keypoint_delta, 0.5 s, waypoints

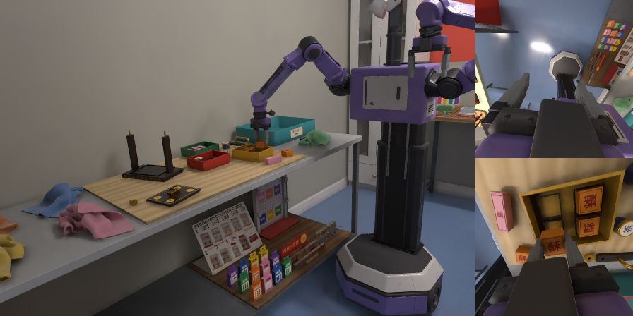R 93 414 1693, 1 100 0, -79 1 61, 42. L 650 100 1214, 0 100 0, -70 0 72, 94. Base. Camera 510, -2 28 96, 100 8 0

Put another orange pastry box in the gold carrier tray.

R498544500492500506508500494 L500500500 B500500500
